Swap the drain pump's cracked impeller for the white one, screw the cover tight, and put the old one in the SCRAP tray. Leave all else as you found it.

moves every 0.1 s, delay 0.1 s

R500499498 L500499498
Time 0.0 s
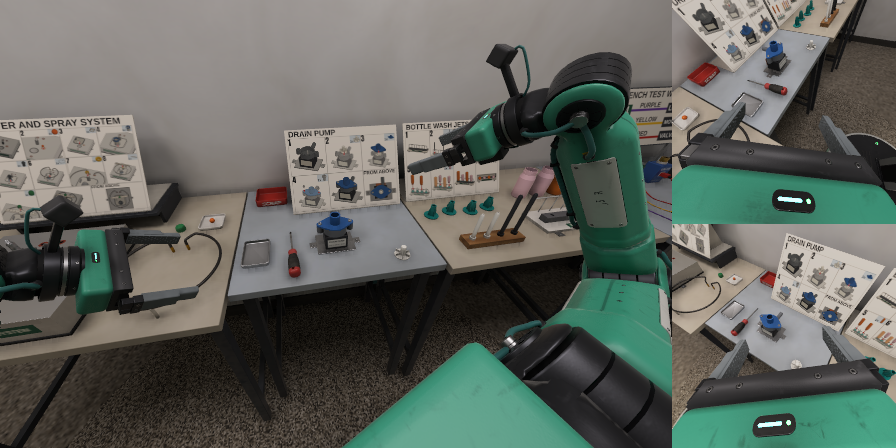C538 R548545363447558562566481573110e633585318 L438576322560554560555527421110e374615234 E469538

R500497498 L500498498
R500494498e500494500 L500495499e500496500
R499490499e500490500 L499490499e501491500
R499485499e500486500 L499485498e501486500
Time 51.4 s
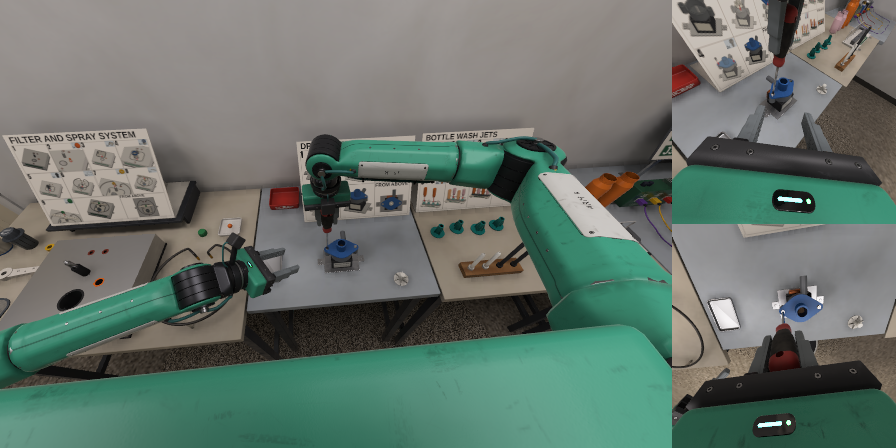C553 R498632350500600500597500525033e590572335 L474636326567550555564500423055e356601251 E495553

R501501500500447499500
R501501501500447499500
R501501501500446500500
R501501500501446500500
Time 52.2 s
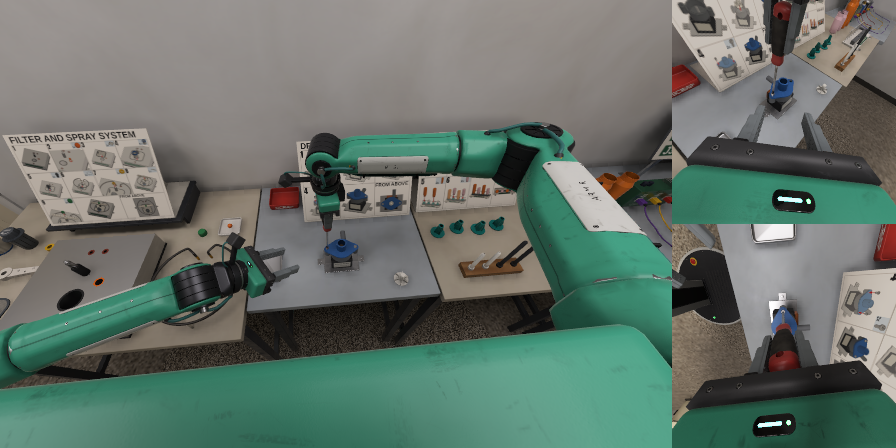C553 R498632351500600500470500595033e589565336 L474636326567550555564500423055e356601251 E495553

R499501499501446499500
R499501499500447500500
R500501499500447500500
R500501498501446500500
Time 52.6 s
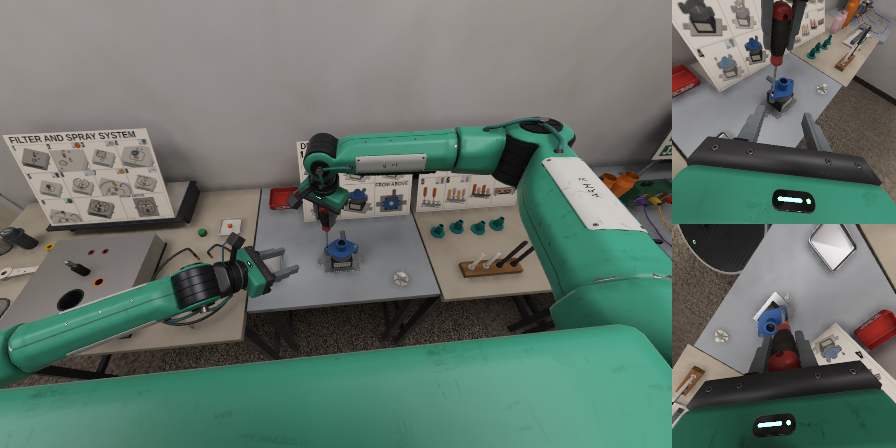C553 R497632351500600500410500544033e588563337 L474636326567550555564500423055e356601251 E495553

R500501498501446500500e498494501
R500501498501450500500
R501501499500469500500
R501501499
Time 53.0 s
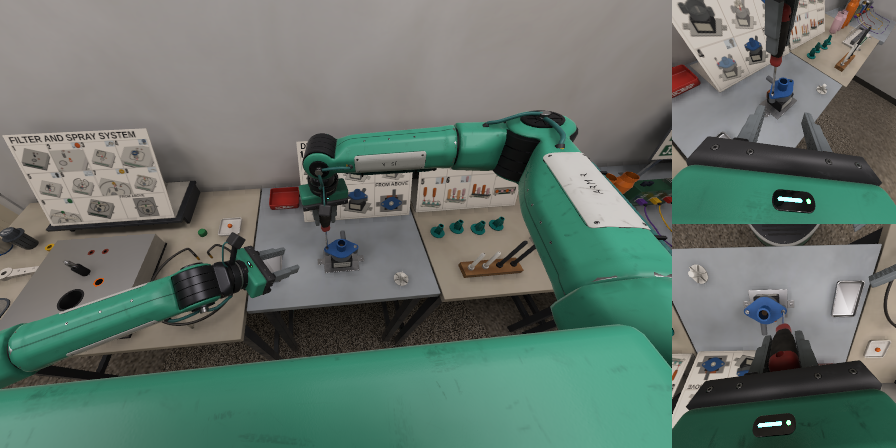C553 R497632351500600500406500467033e587561337 L474636326567550555564500423055e356601252 E495553

hold
hold
R501496499
R501492499
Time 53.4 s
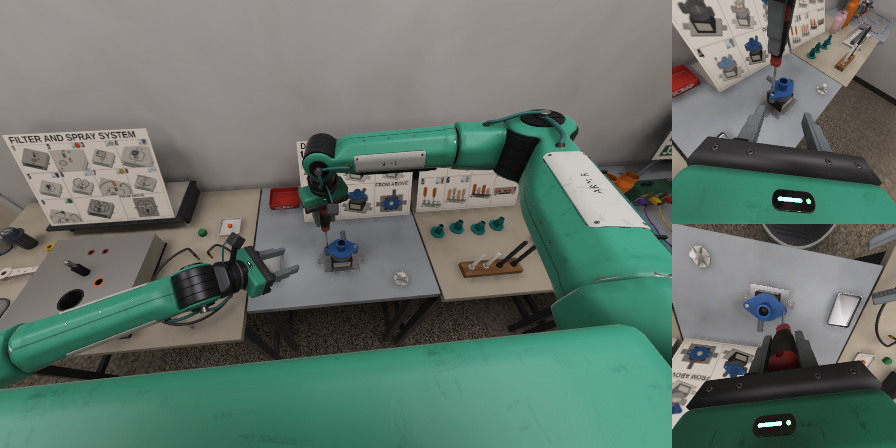C553 R497632351500600500409500458033e587561337 L474636326567550555564500423055e356601251 E495553

R502488499
R503487498500503500500
R507485497500522500500
R512485496500541501500
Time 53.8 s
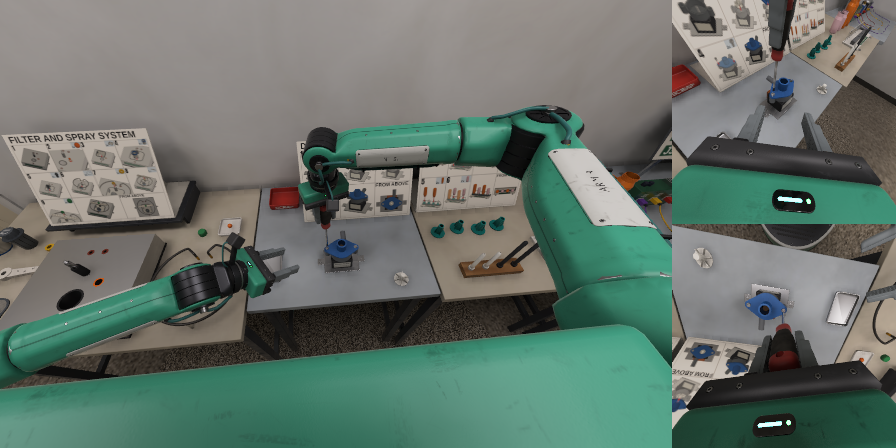C553 R497628351500600500408500460033e588559337 L474636326567550555564500423055e356601251 E495553

R517488495500550501500
R520492495500551500500
R521495496499551500500e517496495
R522496497499552501500e518497494
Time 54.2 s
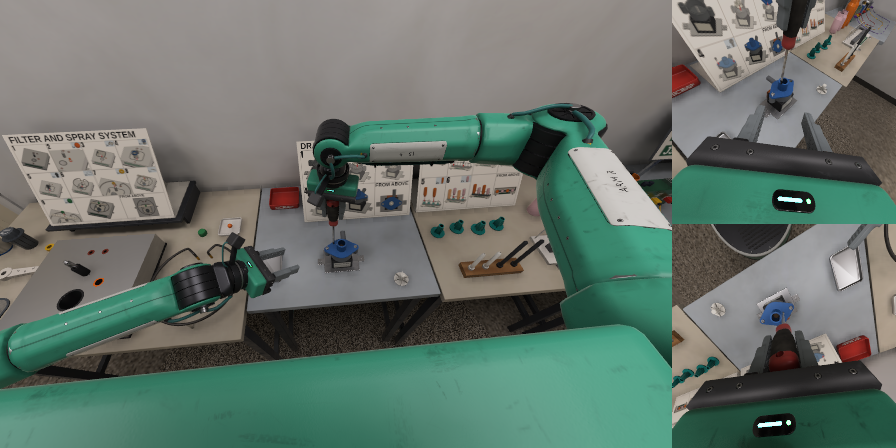C553 R503623349500600500404500528033e595557335 L474636326567550555564500423055e356601251 E495553

R522498499500552500500
R522499502500551500500
R521501505500551500500
R520503506500551500500
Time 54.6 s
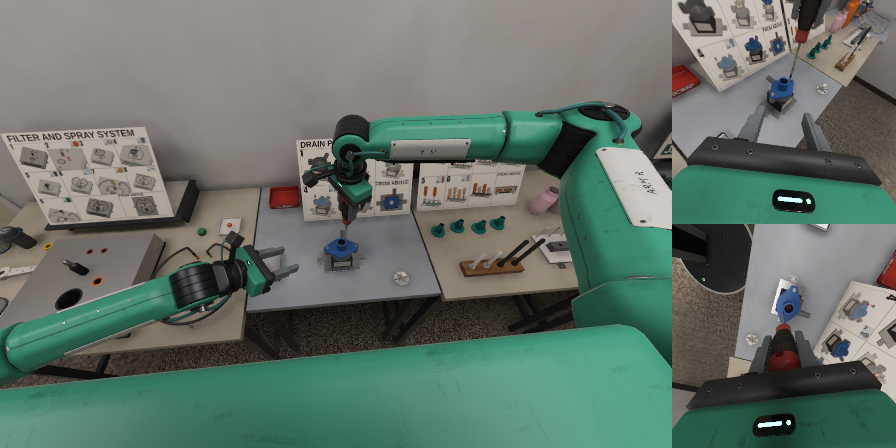C553 R513621349500600500453500588033e604555332 L474634326567550555564500423055e356600252 E495553

R518505506500551501500
R515508505500552501500
R510510503500552500500
R505511500500551500500e500506499
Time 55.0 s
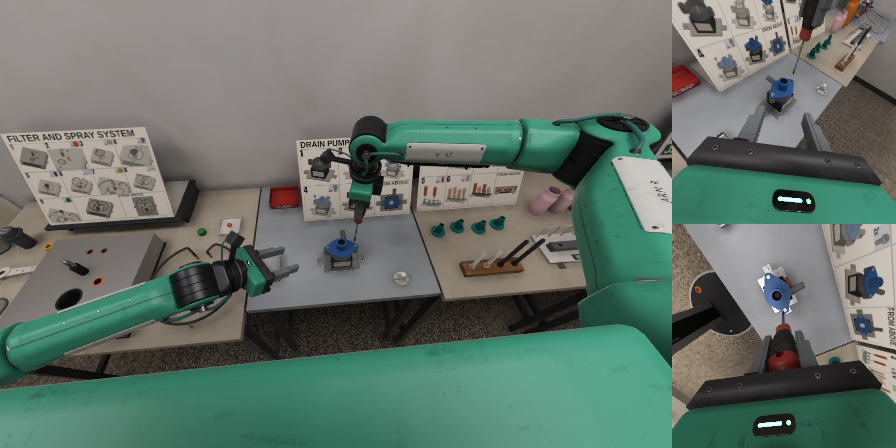C553 R520624352500600500530500596033e610559329 L474635326567550555564500423055e356600252 E495553

R502509498500551500500
R500505498500551501500
R500502497500551501500
R500499498500552500500
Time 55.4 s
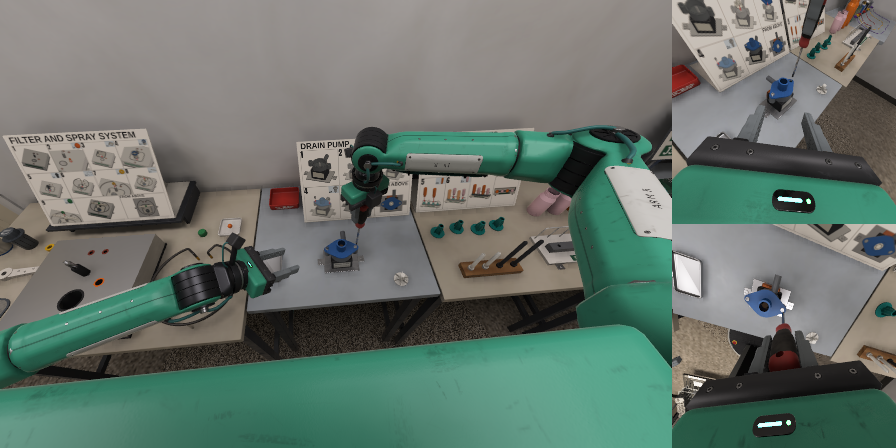C553 R521630352500600500588500547033e611563328 L474636326567550555564500423055e356601251 E495553

R500499498499552500500
R499499498499551500500e498502501
R499499498500551500500
R499498498500552500500
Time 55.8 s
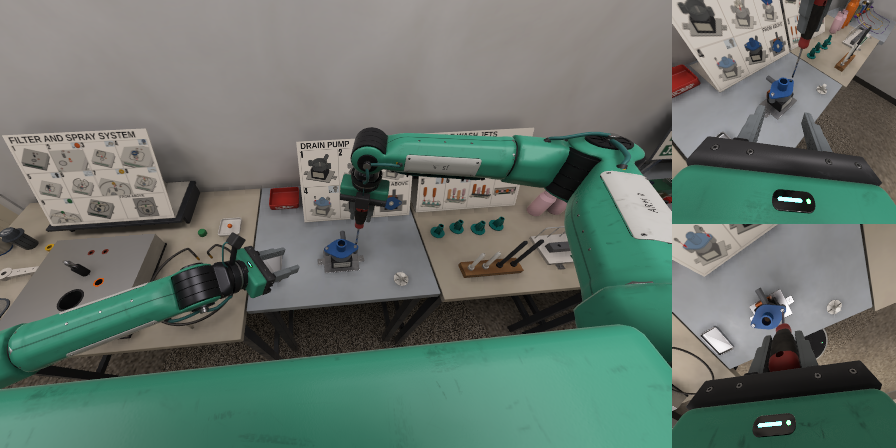C553 R521630352500600500595500470033e611565328 L474636326567550555564500423055e356601251 E495553

R499499498500552501500
R499499499500549501500
R500499499500536500500
R500499499500521500500
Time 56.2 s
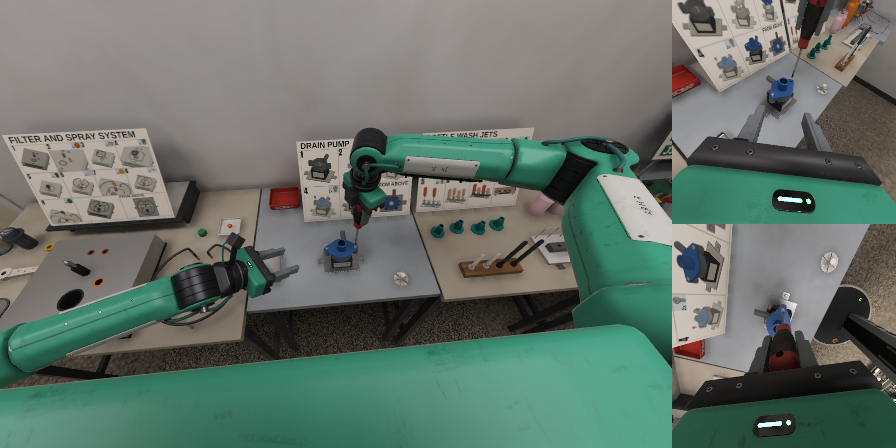C553 R520629352499600500547500412033e610568328 L474636326567550555564500423055e356601251 E495553

R500499499500510500500
hold
hold
hold
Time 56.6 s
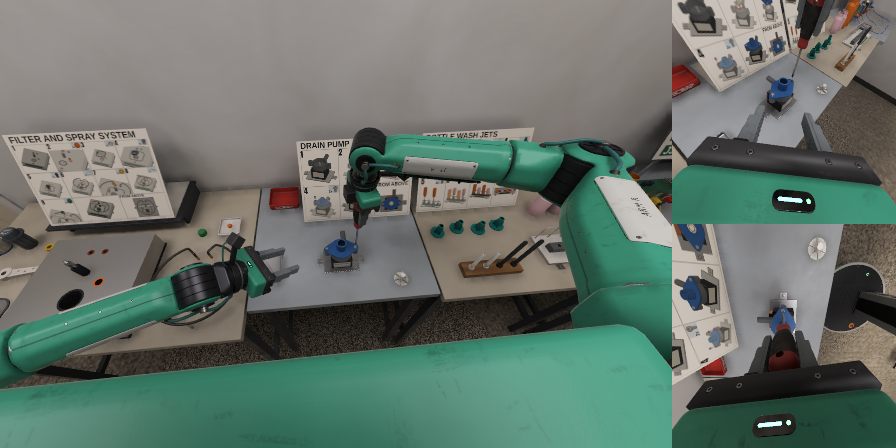C553 R520630352500600500528500404033e610569328 L474636326567550555564500423055e356601251 E495553

hold
hold
R500499499
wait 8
R501501499500480500500
R501503499500460500500e500495501
R501503499500453500500
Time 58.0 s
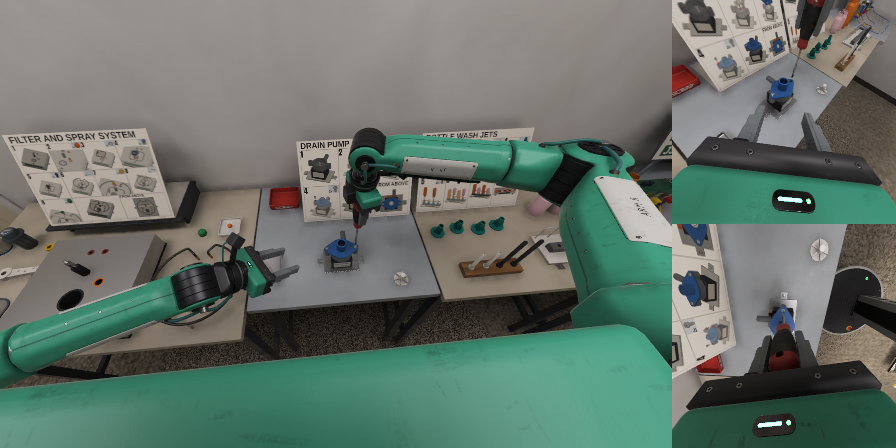C553 R520630352500600500540500408033e610568328 L474636326567550555564500423055e356601251 E495553

R502502499501452500500
R502502498501452500500
R502503498501455500500
R501505499500472500500
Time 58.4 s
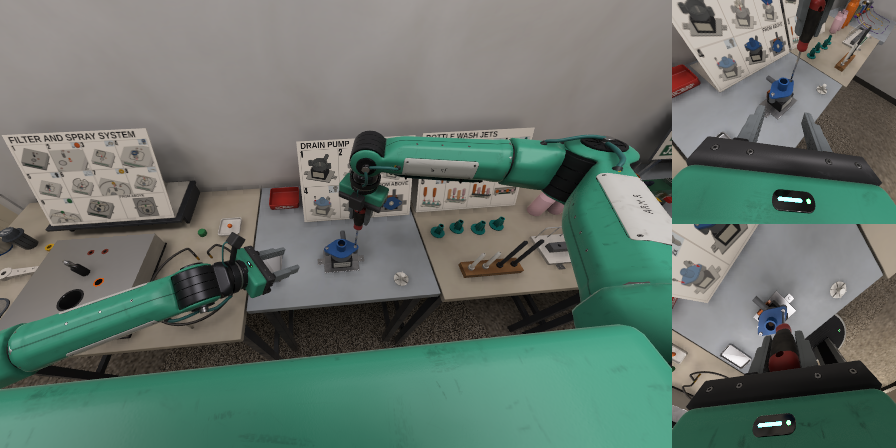C553 R520631352500600500591500458033e610567328 L474636326567550555564500423055e356601251 E495553

R501505499500489500500
R501503499500488500500
R501502499500477500500e499496501
R501501500500463500500
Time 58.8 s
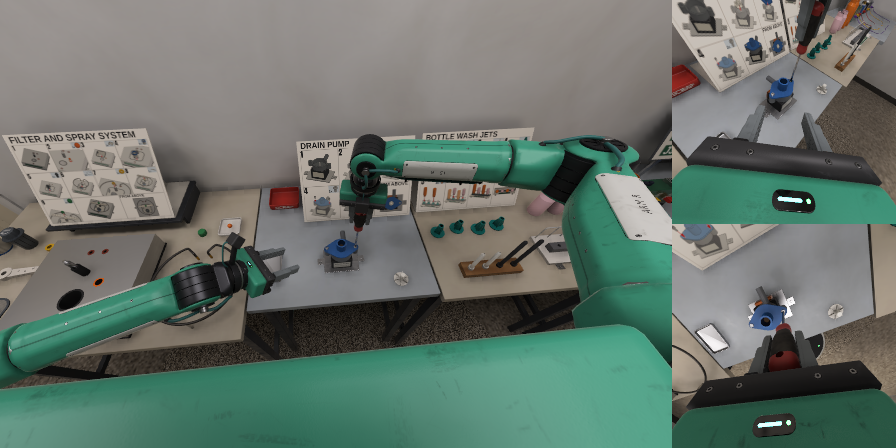C553 R521633352500600500599500490033e610567328 L474636326567550555564500423055e356601251 E495553

R501501500500452500500
R501501500501447500500
R501501500501445500500
R501501500501445500500e497493502
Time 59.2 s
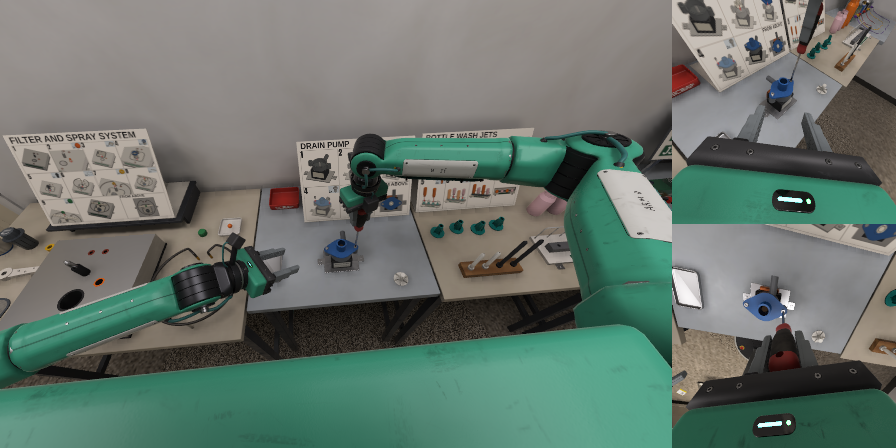C553 R521633352500600500584500554033e610565329 L474636326567550555564500423055e356601251 E495553

R501501500501445500500
R500501500501445500500
R500501500501446500500
R500501500501446500500
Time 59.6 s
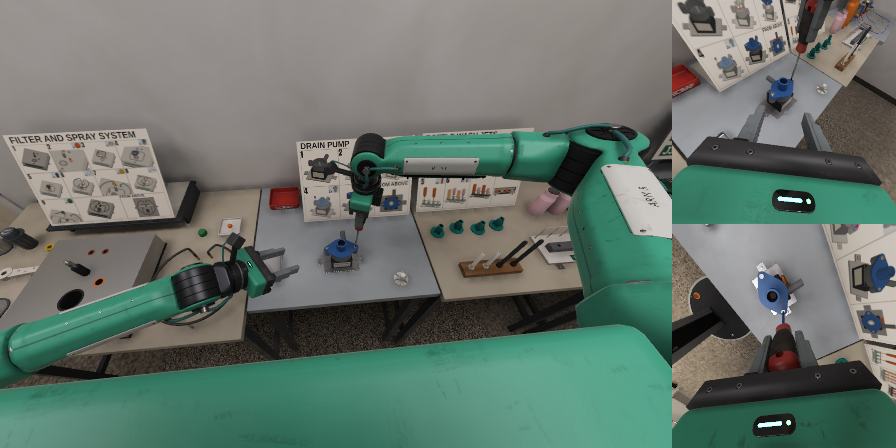C553 R521633353500600500516500599033e610562329 L474636326567550555564500423055e356601252 E495553

R499501500501445500500
R499501500501445499500e494495503
R499501499501446499500
R499501499500446500500
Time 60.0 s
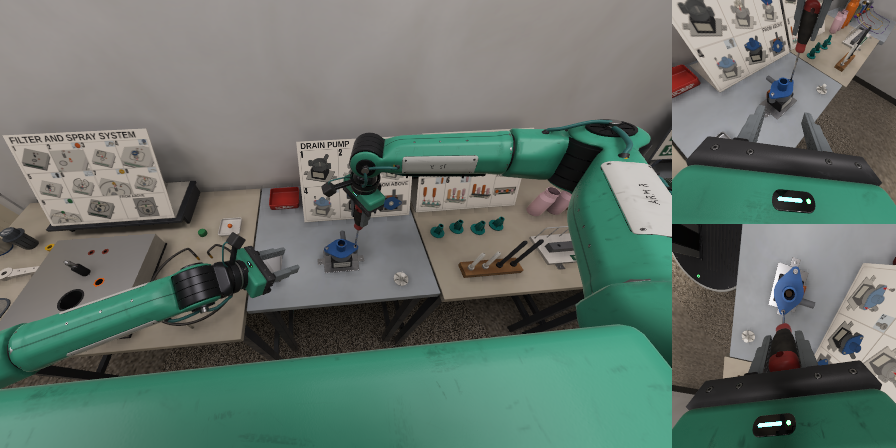C553 R520633353500600500438500578033e609560330 L474636326567550555564500423055e356601252 E495553

R499501499500445500500
R499501499500445500500
R500501498501446500500e498497501
R500501498501446500500
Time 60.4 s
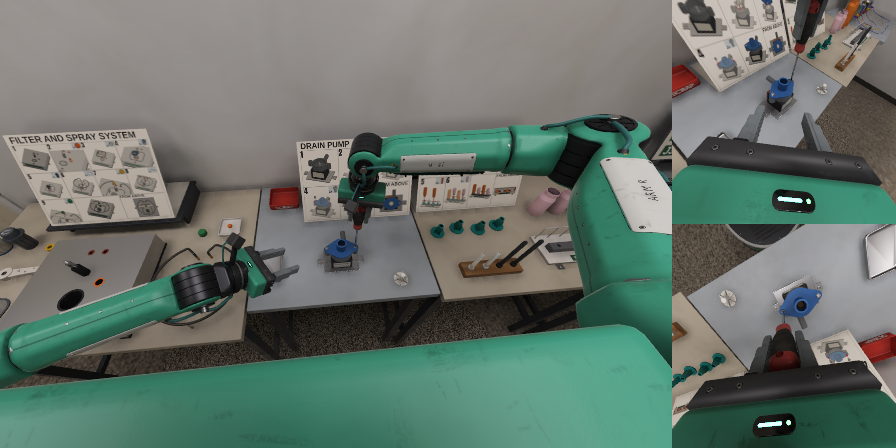C553 R520633353500600500400500507033e608559330 L474636326567550555564500423055e356601251 E495553

R500501498500445500500
R500501498500445500500e498497501
R500501498501449500500
R500498498501469500500
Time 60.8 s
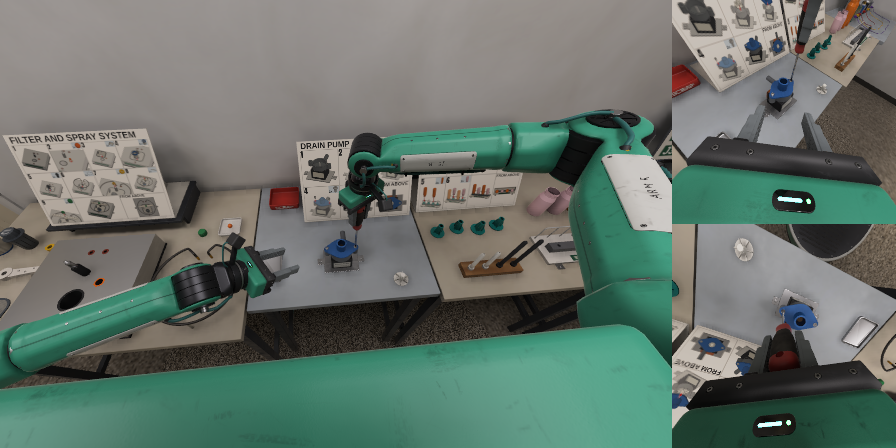C553 R520633353500600500428500431033e608557330 L474636326567550555564500423055e356601251 E495553

R500496498500492500500
R500495499500512500500
R501497499500528500500
R501498500500541501500e500501500
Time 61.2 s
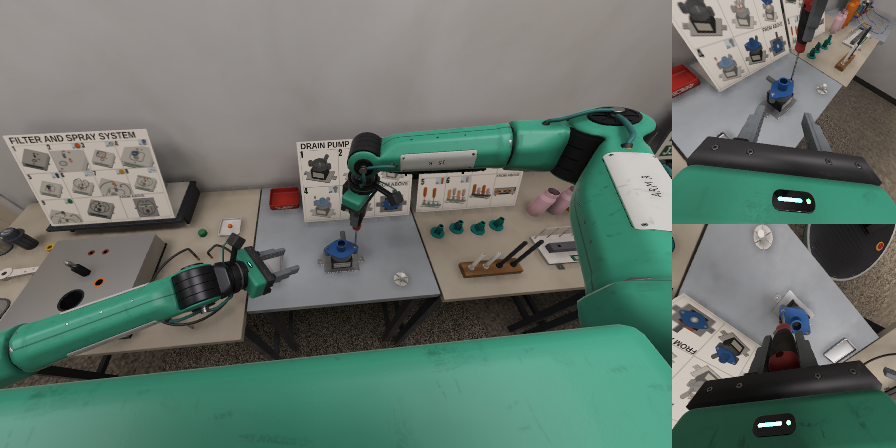C553 R519633352500600500442500418033e608556330 L474636326567550555564500423055e356601251 E495553

R501499500500550501500
R502499500500554500500
R502499500500554500500
R502499499500554501500e502502499
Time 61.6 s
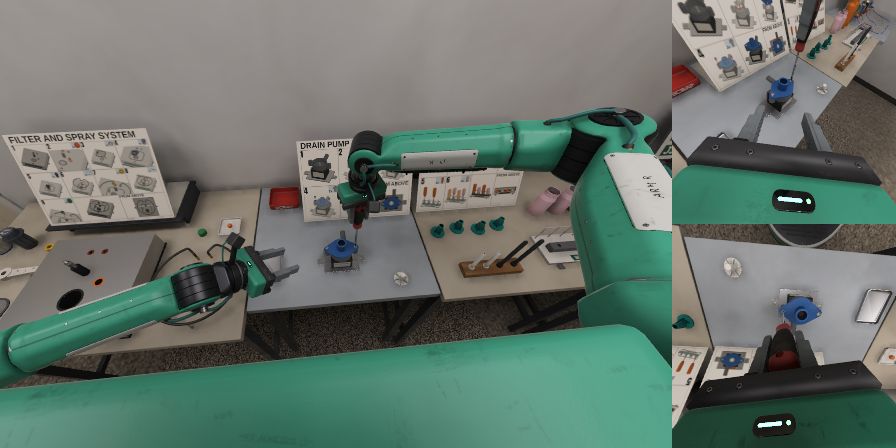C553 R520632353500600500403500476033e608557330 L474636326567550555564500423055e356601251 E495553

R502499499500554501500
R502499499499554501500
R502499499499555501500
R502499499500555500500e500502500
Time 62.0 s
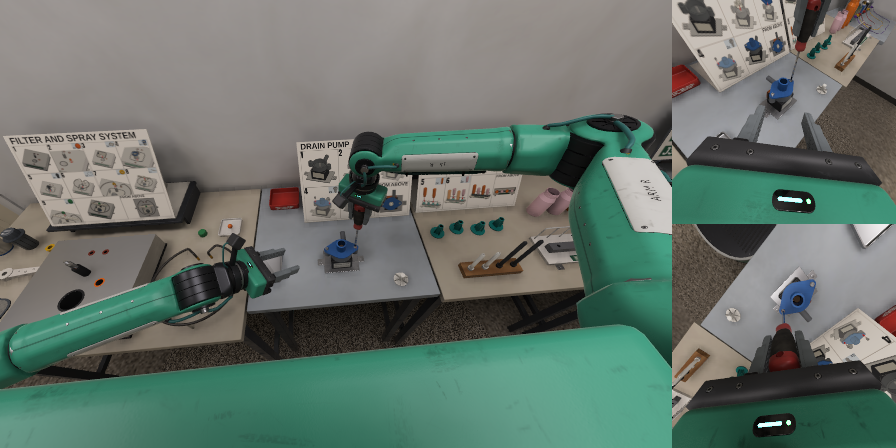C553 R520633353500600500417500555033e609559330 L474636326567550555564500423055e356601251 E495553

R502500498500554500500
R502499498500554501500
R502499498500554501500
R501499497500554500500
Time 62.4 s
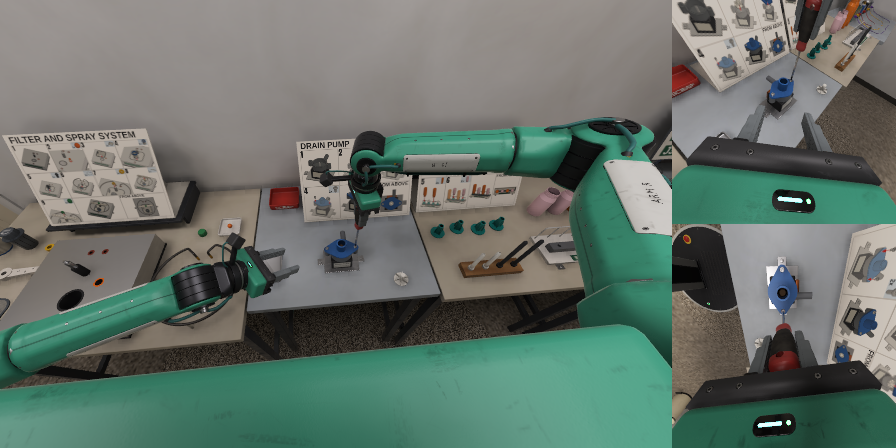C553 R521632353500600500486500599033e610560329 L474636326567550555564500423055e356601251 E495553

R500498497500554500500e498501501
R500499497500554500500
R500499498499555501500
R500499498499555501500
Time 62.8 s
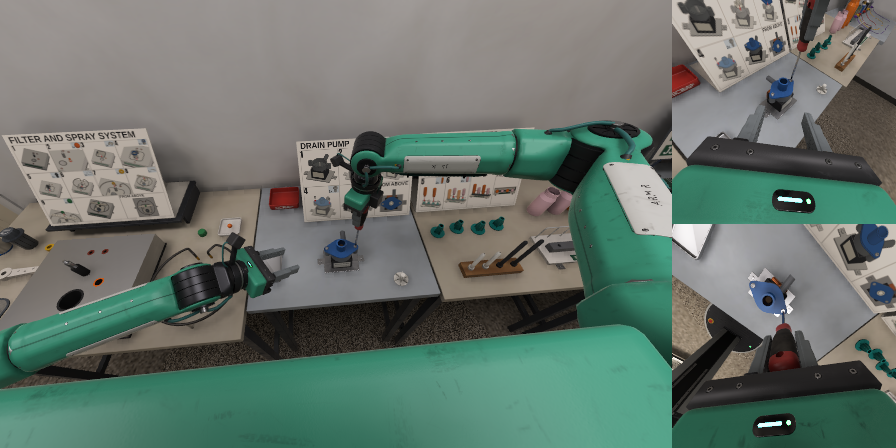C553 R521632352500600500563500578033e610561329 L474636326567550555564500423055e356601251 E495553

R501499498500554500500
R500499498500554500500e499505500
R499499498500555500500
R499499498500555500500
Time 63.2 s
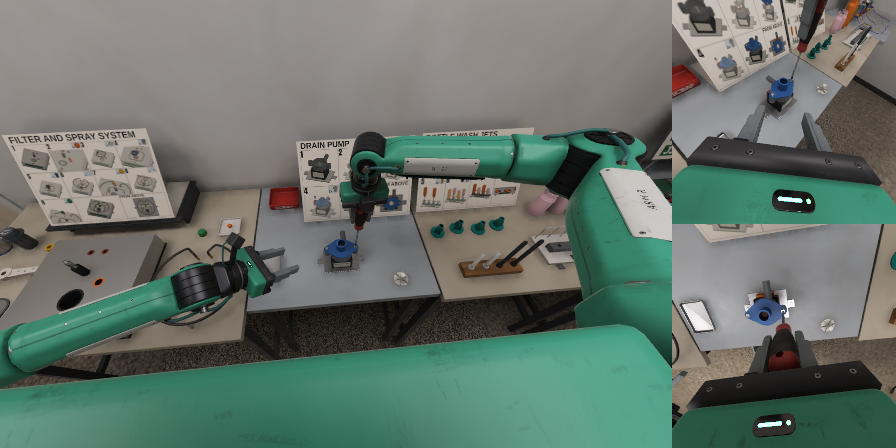C553 R521632352500600500600500505033e610564329 L474636326567550555564500423055e356601251 E495553

R499499498500550501500e499504500
R500499499500531501500
R501499499500511500500
hold
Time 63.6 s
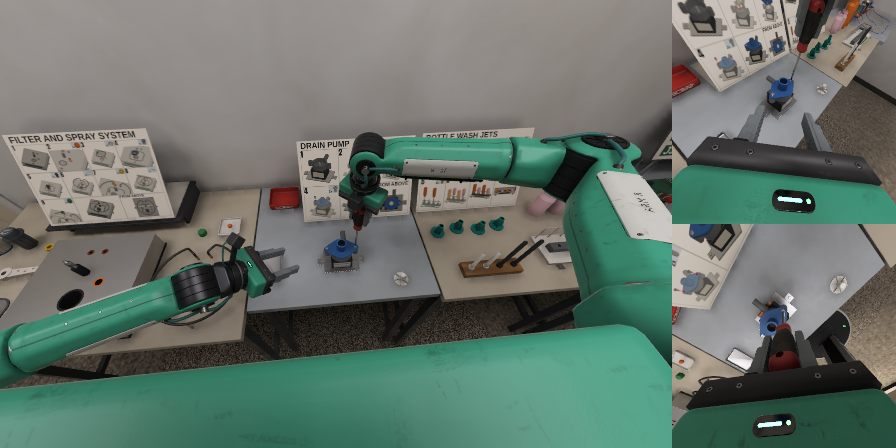C553 R520632352500600500581501441033e610566328 L474636326567550555564500423055e356601251 E495553

hold
R500502499
R501505499500498500500
R501503499500486500500
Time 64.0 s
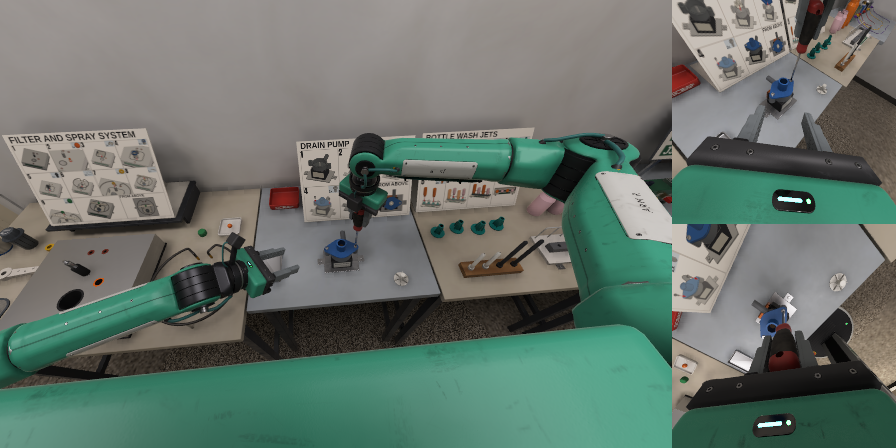C553 R520633352500600500580500440033e610566328 L474636326567550555564500423055e356601251 E495553

R502501499500472500500
R502501499500458500500
R502501499500449500500
R502501499501446500500e499494501
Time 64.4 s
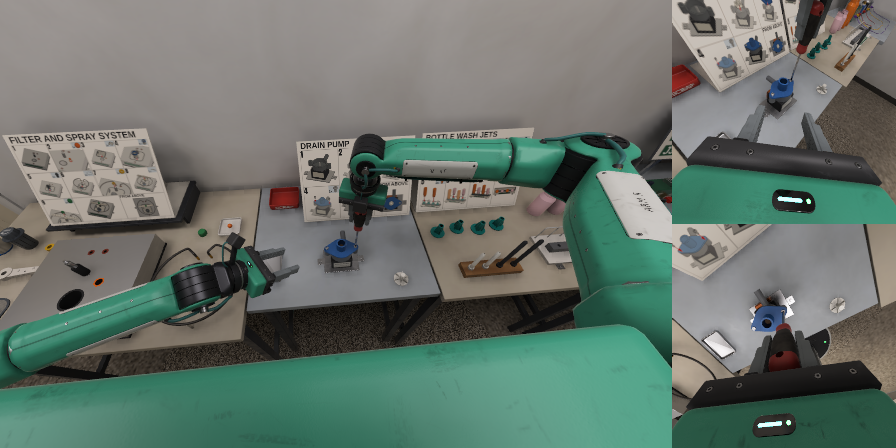C553 R520633352500600500599500485033e610566329 L474636326567550555564500423055e356601251 E495553

R502501500501445500500
R502501500500445499500
R501501500500445499500
R501501500501445500500e499495501
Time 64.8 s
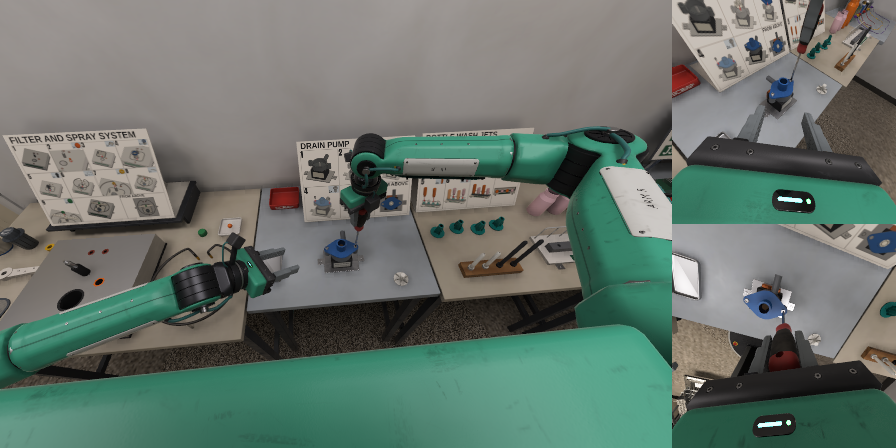C553 R521633352500600500578500563033e610563329 L474636326567550555564500423055e356601252 E495553

R501501500501445500500
R501501500501445500500
R501501500500445500500
R500501500500445499500e497495502
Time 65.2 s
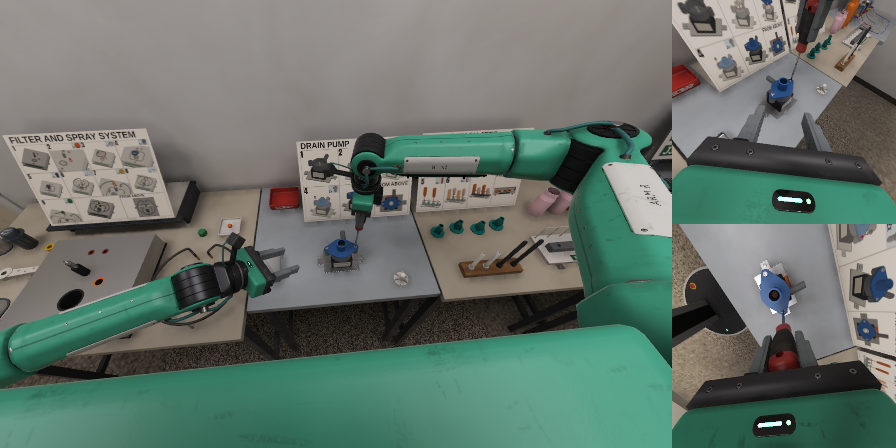C553 R521633353499600500506500600033e610561329 L474636326567550555564500423055e356601252 E495553

R500501500501445499500
R500501500501445499500
R500501500501445500500
R500501499501445500500e496494502
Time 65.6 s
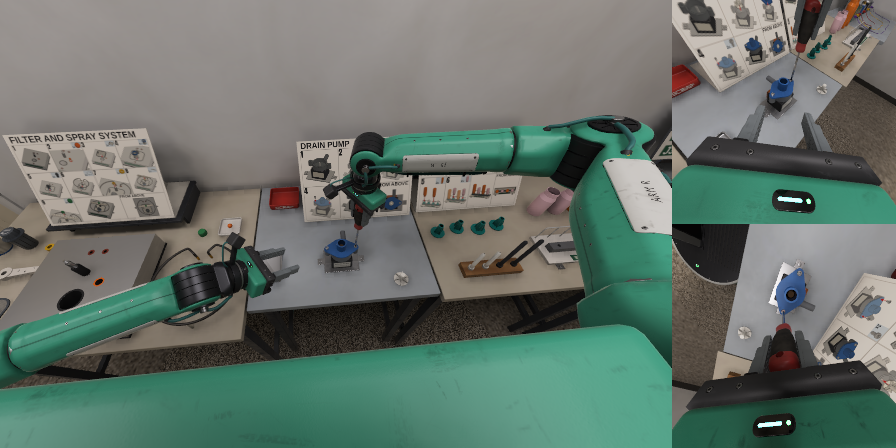C553 R521633353500600500430500571033e609559330 L474636326567550555564500423055e356601252 E495553

R499501499501445499500
R499501499501446499500
R500501499500446500500
R500501498500445500500
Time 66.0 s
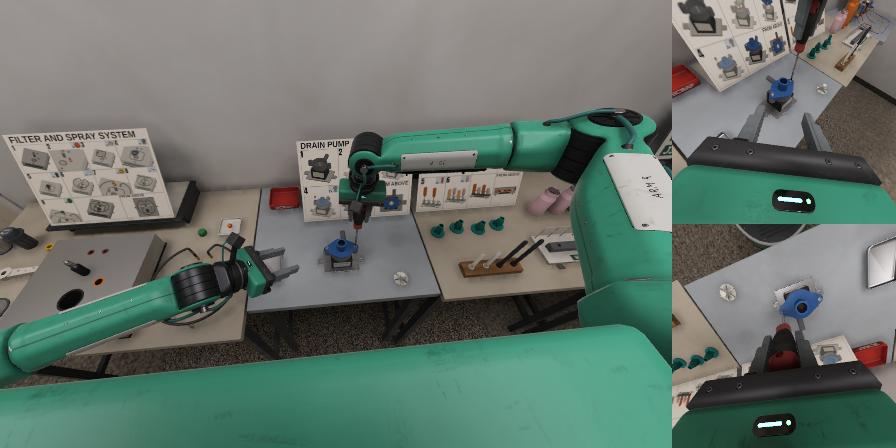C553 R520633353500600500400500496033e608557330 L474636326567550555564500423055e356601252 E495553

R500501498501445500500
R500501497501445500500e498497501
R500501498501449500500
R500498498500468500500
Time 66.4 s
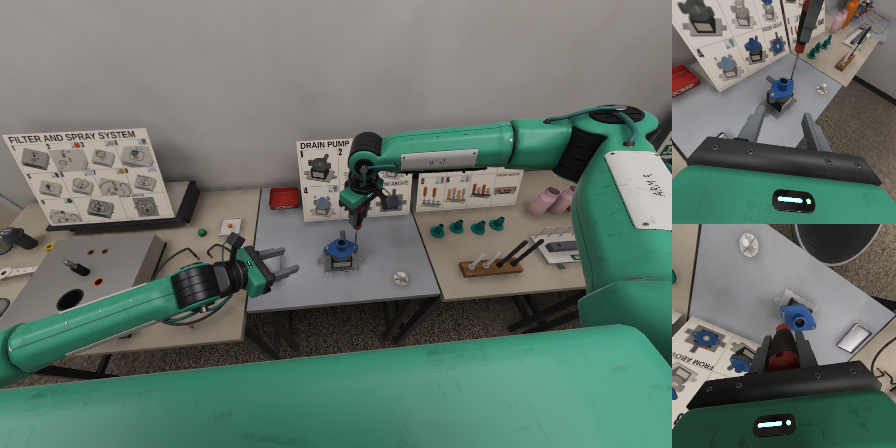C553 R520633353500600500435500424033e608555331 L474635326567550555564500423055e356601252 E495553

R501496499500491500500
R501495499500512500500
R501497499500528500500
R501499499500541500500
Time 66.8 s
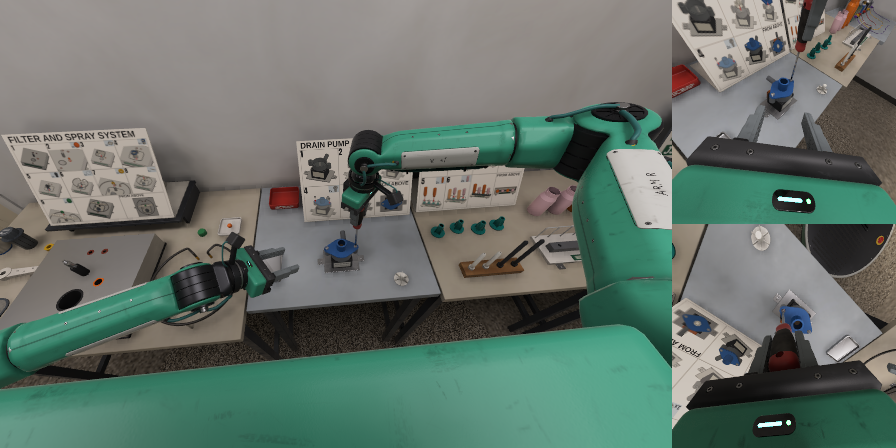C553 R520631353500600500438500422033e608554330 L474635326567550555564500423055e356600251 E495553

R501499500500550501500e500500500
R502499500500554501500
R502499500500554500500
R502499500499554500500
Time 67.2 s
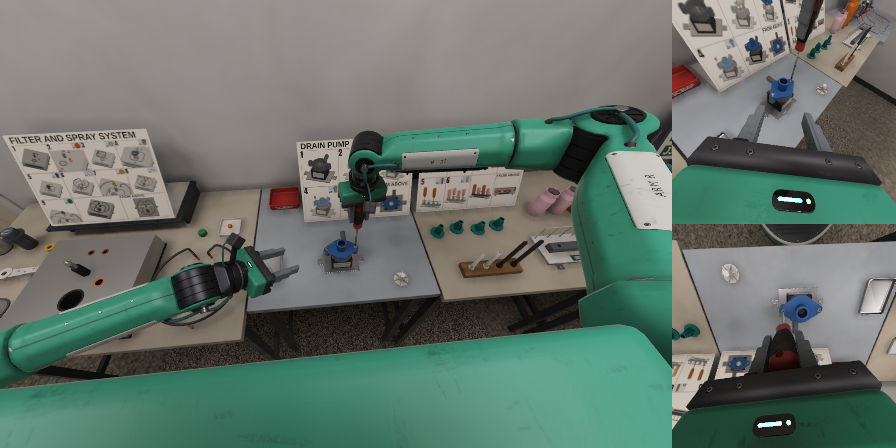C553 R520632353500600500401500486033e608555330 L474636326567550555564500423055e356601251 E495553

R502498500500554501500
R502499499500555501500
R502500498500555501500e502502499
R502499498500554500500
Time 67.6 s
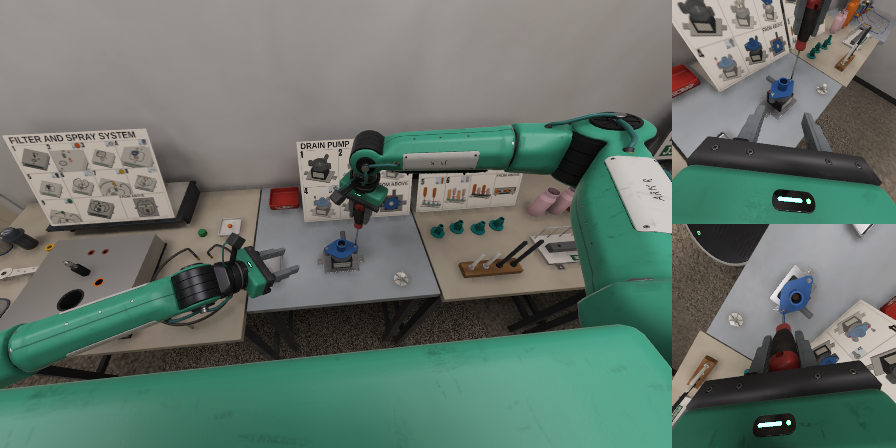C553 R520632353500600500423500564033e609558330 L474636326567550555564500423055e356601251 E495553

R502498498500554500500
R501499498500554501500
R501499498500554501500e500502500
R502500497499554501500
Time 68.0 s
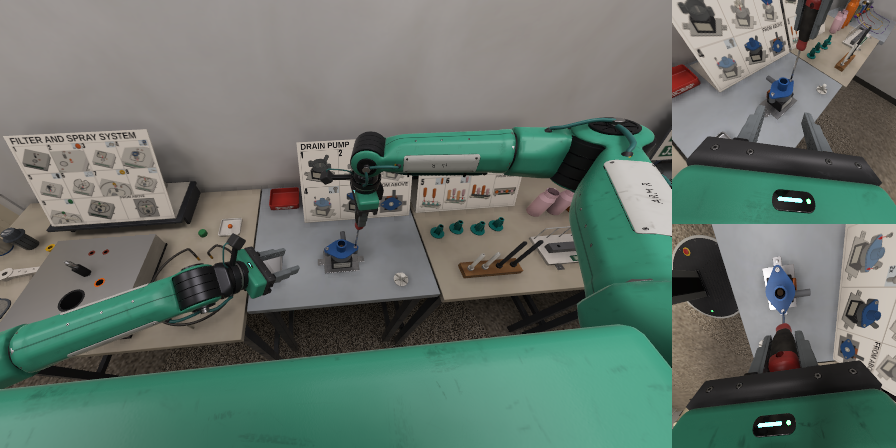C553 R521632353500600500496500600033e610560329 L474636326567550555564500423055e356601251 E495553

R501499497499554500500
R500499497500555500500
R500499497500555500500
R500499498500554500500
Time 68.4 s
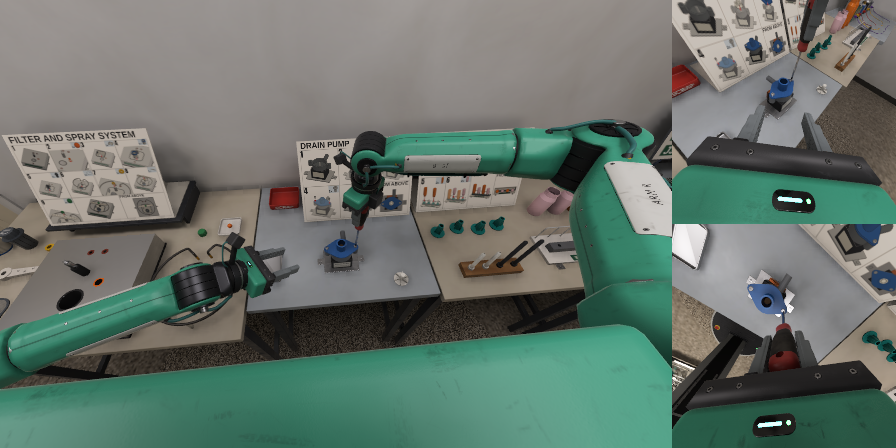C553 R521632352500600500571500570033e610560329 L474636326567550555564500423055e356601251 E495553

R500499498500554500500e500503500
R499499498500555501500
R499499498500555501500
R500499498500554500500e499505500
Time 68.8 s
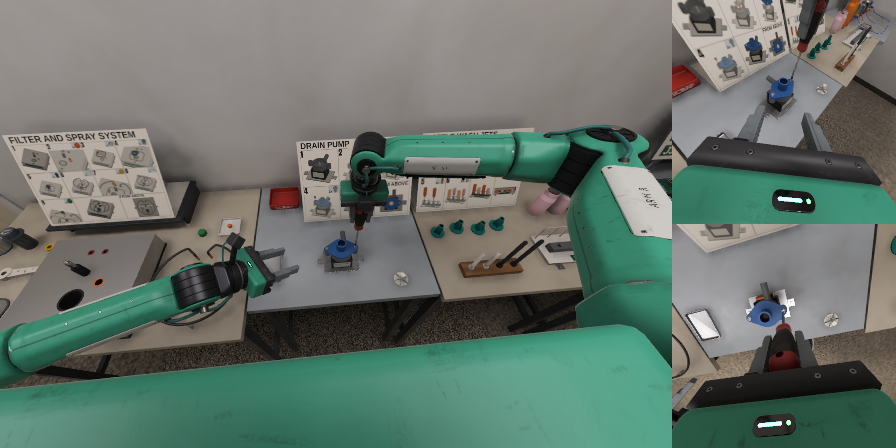C553 R521632352500600500600500494033e610562329 L474636326567550555564500423055e356601251 E495553

R500499499500550500500
R499499499500531500500
R500499499499511500500
hold
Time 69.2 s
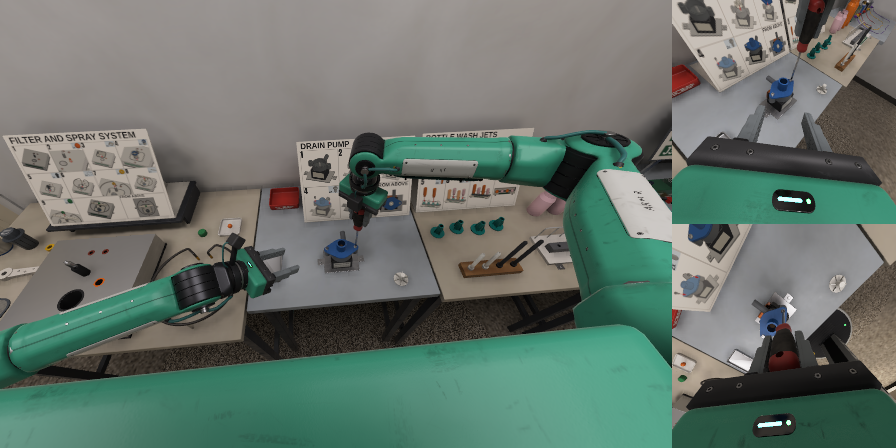C553 R520632352500600500580500440033e610565329 L474636326567550555564500423055e356601251 E495553

hold
R500502498
R500505498501498500500
R501503498501486500500
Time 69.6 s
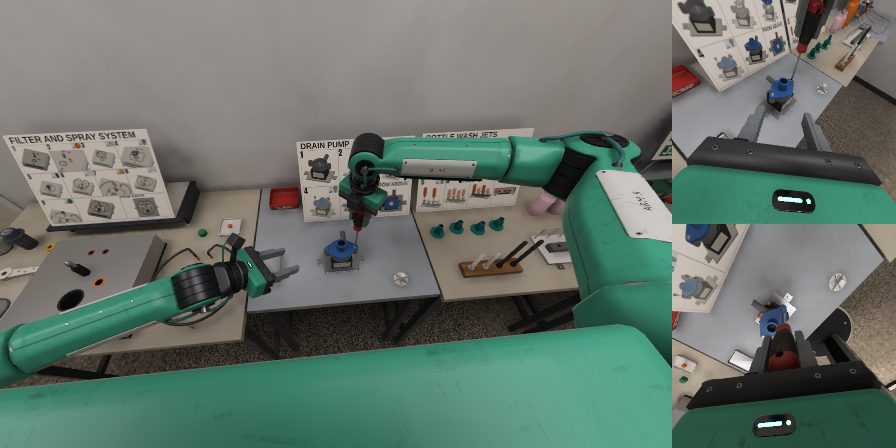C553 R520633352500600500580500440033e610565329 L474636326567550555564500423055e356601251 E495553

R502501499500472500500e499496501
R502501499500459500500
R502501499500449500500
R502501499500445499500
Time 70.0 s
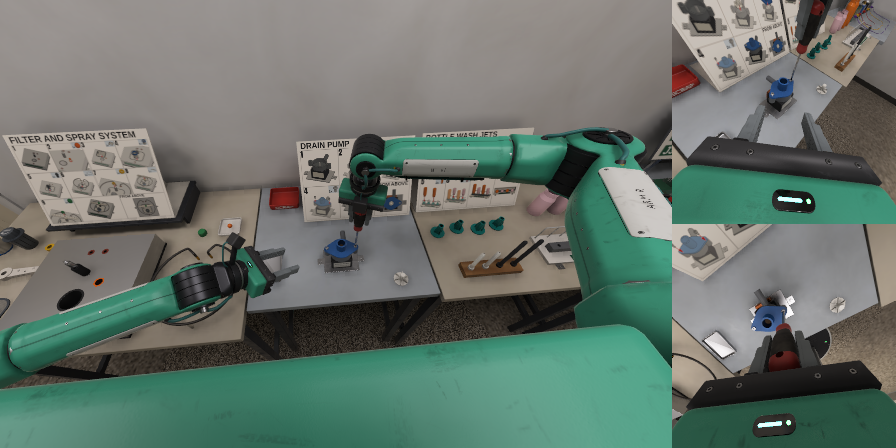C553 R520633352500600500599500484033e610564329 L474636326567550555564500423055e356601251 E495553

R502501500500445499500e500494501
R502501500500445500500
R502501500500445500500
R501501500500445500500
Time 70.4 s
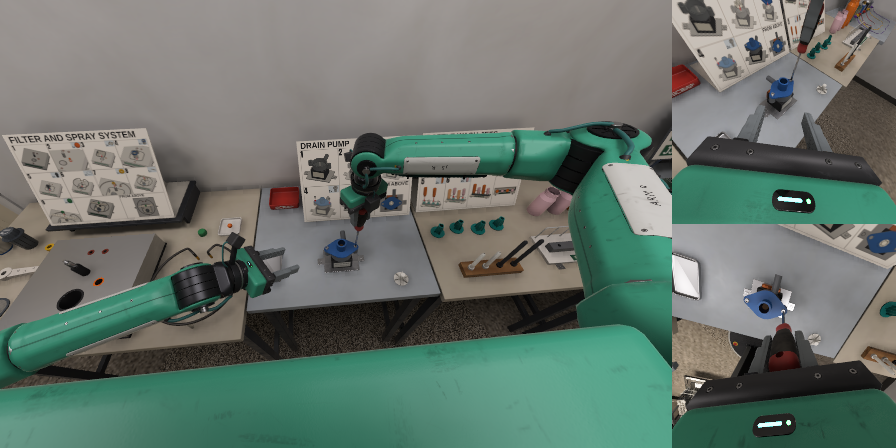C553 R521633352500600500578500562033e610561329 L474636326567550555564500423055e356601252 E495553

R501501500500445499500e497494502
R500501500501445499500
R500501500500445500500
R500501500500444500500
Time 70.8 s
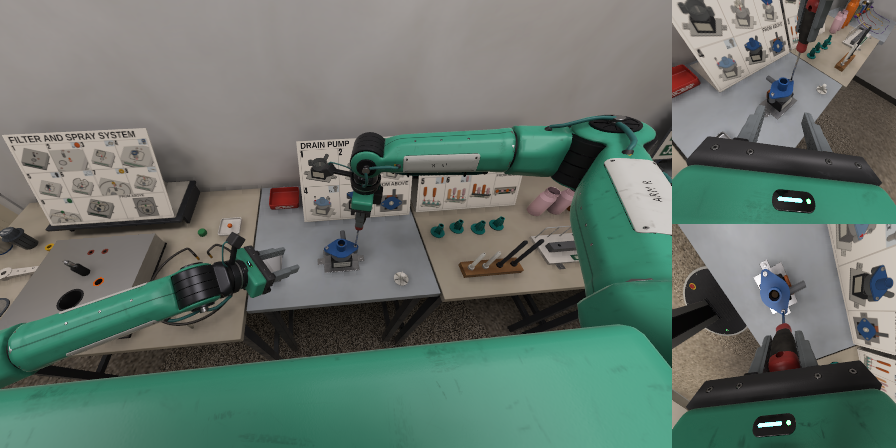C553 R521633353500600500507500600033e609559330 L474635326567550555564500423055e356601252 E495553

R500501500500444500500
R500501500500445500500e498497501
R500501499500445500500
R499501499501445500500
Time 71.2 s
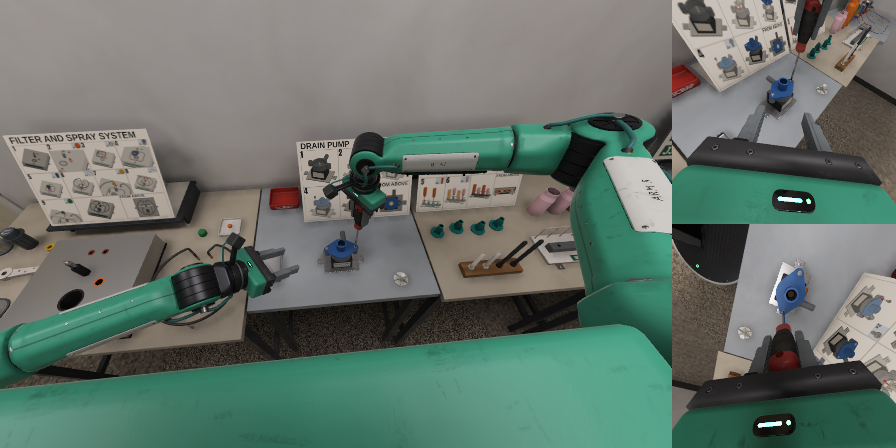C553 R521633353500600500430500571033e609558330 L474636326567550555564500423055e356601251 E495553

R499501499501445500500e496496502
R499501499500445500500
R499501499500446500500
R499501498500446500500
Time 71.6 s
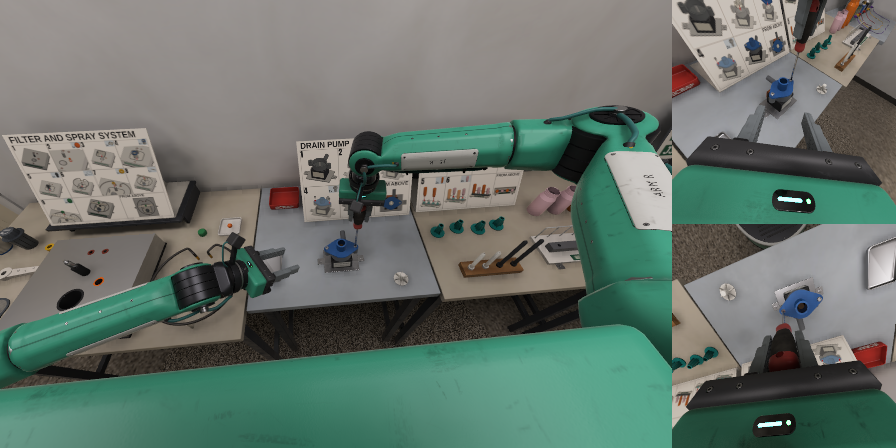C553 R520633353500600500400500496033e608556330 L474636326567550555564500423055e356601252 E495553

R500501497501445500500
R500501497501445500500e498496501
R500500498500449500500
R500498498500468500500
